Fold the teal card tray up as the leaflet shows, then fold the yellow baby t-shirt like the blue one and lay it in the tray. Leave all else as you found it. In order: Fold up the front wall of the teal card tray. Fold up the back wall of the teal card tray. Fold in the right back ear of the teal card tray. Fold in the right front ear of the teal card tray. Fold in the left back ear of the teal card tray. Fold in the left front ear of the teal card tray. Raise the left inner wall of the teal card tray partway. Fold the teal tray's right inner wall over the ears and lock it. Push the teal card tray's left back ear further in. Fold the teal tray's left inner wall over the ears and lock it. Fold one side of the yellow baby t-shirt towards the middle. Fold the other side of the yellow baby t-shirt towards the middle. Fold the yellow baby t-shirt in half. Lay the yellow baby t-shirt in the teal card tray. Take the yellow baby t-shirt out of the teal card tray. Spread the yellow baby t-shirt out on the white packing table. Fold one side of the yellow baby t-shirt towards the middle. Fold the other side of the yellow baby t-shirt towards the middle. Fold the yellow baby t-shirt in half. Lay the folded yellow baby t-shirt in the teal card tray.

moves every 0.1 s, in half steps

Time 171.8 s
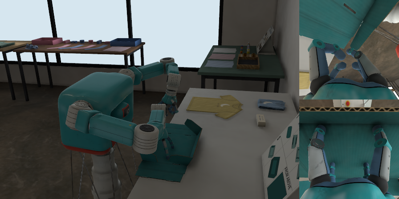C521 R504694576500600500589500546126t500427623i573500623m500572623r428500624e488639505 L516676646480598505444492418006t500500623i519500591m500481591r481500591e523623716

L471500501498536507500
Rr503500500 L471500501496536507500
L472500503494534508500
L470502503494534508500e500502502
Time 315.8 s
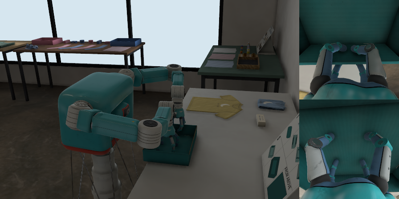C521 R513693582500600500590500544092t500447623i553500623m500553623r447500623e492638513 L529689623496599488413490452021t500515619i516500619m500481620r481500620e532631701

L502496501494498501500
L502496501492498502500i475500482m500527482r527500482
Ri503500501 L502494500492500502500t500483489i476500483m500526482r526500482
Rr502500501 Lt500482489i476500483m500526483r526500483
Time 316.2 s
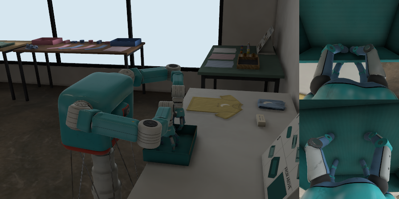C521 R513693583500600500590500544092t500447623i553500623m500553623r447500623e492638513 L529689623495599484413488452013t500512618i512500617m500486618r486500618e530631704

hold
Rr502500501
Rr502500501
Rr502500502
Lt500481487i475500481m500526481r526500481
hold
Ri503500501
Rr503500501 Lt500483489i478500484m500523484r523500484
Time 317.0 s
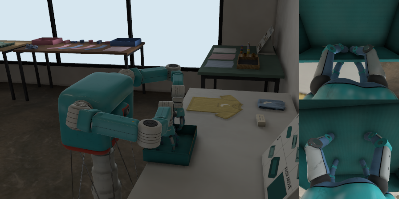C521 R513693583500600500590500544092t500447623i553500623m500553623r447500624e492638513 L529689623495599485413488452013t500512619i512500618m500486619r486500619e530631704

L501498496500500500500t500489493i485500491m500516491r516500491
L501498496504500499500t500493496i491500495m500510495r510500495
L501498496508500498500t500496497i495500497m500506497r506500497
L501500498507500496500t500498499i497500499m500503499r503500499
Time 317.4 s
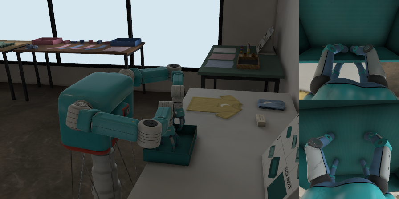C521 R513693583500600500590500544092t500447623i553500623m500553623r447500624e492638513 L529689623496599490413492452013t500512620i512500619m500486619r486500619e531630702

L500500498507500496500t500499500i499500500m500501500r501500500
Rr503500500 L500500498508500498500t500500501i501500500m500499500r499500500
Ri503500501 L501500498510500498500i502500501m500498501r498500501
L502502500510500498500t500501500i503500501
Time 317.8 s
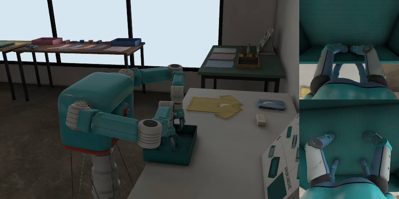C521 R513693582500600500590500544092t500447623i553500623m500553623r447500623e492638513 L529689623499600496413497451016t500513621i514500619m500484620r484500620e533630698

L500502500510500498500t500501500m500498501
Ri503500501 L500500500510500498500t500498500i499500500m500501500r502500500
L500500502510500498500t500500501i501500502m500499501r499500501
L500500502510500498500
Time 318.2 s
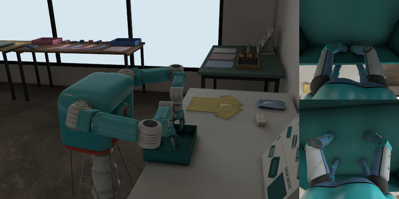C521 R513693582500600501590500544092t500447623i553500623m500553623r447500623e492638513 L529690623500600503413502451018t500514621i516500621m500483621r483500621e534629694

R498518500 L500500502t500499500
Li499500500
Lt500498500i498500499m500501500r501500500
Rr502500501 Lm500502500r502500500
Lt500497499i498500499
hold
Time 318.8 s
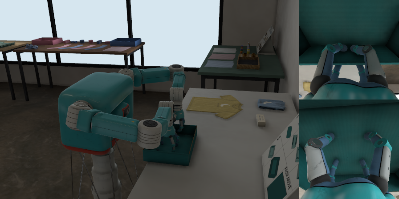C521 R513693582500600501590500544092t500447623i554500623m500553623r447500623e492638513 L529690623501600505413503451017t500514622i515500621m500483621r483500621e535629693

hold
R498516500i502500500 Lr501500499
R498504500 Lt500495498i494500498m500505498r506500498
R498486500 Lt500492496i490500495m500510495r510500495
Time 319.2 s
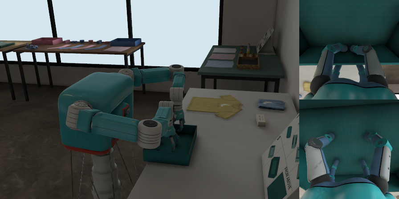C521 R513693582500600501590500544092t500447623i554500623m500553623r447500623e492638513 L529690623501600505413503451016t500513622i515500621m500484621r484500621e535629693

R498460500 Lt500492496i490500495
R500436500500502498500i499500500r499500500 L498498500t500491496m500510495r510500495
R500430498500506498500i498500500
R499430496500510500500
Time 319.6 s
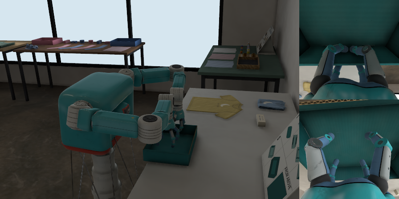C521 R513682582501600500591500542092t500447623i554500623m500553623r448500624e493632513 L530690623501600505413503451012t500511621i512500620m500486620r486500620e535629693

R496430493500514500500 Li492500496
R496432491500516500500
R495442489500522500500
R495454489500528500500
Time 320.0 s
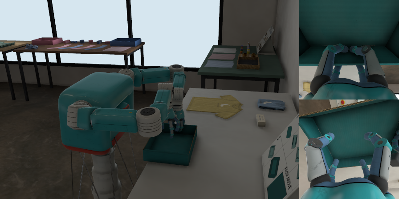C521 R513668580500600500595500531092t500447623i553500623m500553623r448500624e492624511 L530690623501600505413503451012t500511621i512500620m500486620r486500620e535629693

R493466489500532500500 L502498501
R493472487500536500500 L509498504
R491476488500536500500 L517498508
R491476488500536500500 L521498511
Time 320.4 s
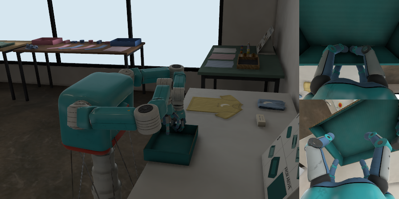C521 R512663578500600500600500509092t500447623i553500623m500553623r448500624e491620509 L531690624500600505413503451012t500511621i512500620m500486620r486500620e534629694

R488478486500536500500 L524498513500502500500
R488480486500538500500 L522498513
R488480486500538500500 L521498511
R486482487500536500500 L523498511
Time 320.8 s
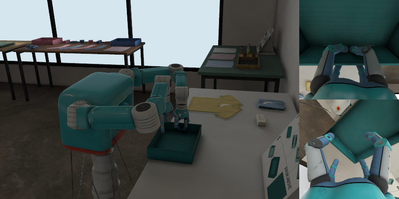C521 R509658575501600500597499478092t500447623i553500623m500553623r448500624e489617506 L537690627500600505412502452012t500511621i512500620m500486620r485500621e533629696

R486482487500536500500 L523498511
R489482488500536500500 L521498511
R489484490500536500500 L522498513500502498500
R489486490500536500500 L524498513
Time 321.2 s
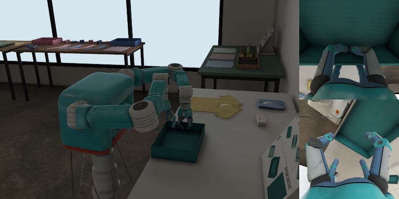C521 R507655572500600500588500452092t500447623i553500623m500553623r448500624e487614503 L542690629501600504412503453012t500511621i512500620m500486620r485500621e533628698

R488486493500536500500 L523498511
R491486496500536500500 L521498511
R493488498500538500500 L522498513
R494488500500538500500 L524498513i493500497m499509496r510500495
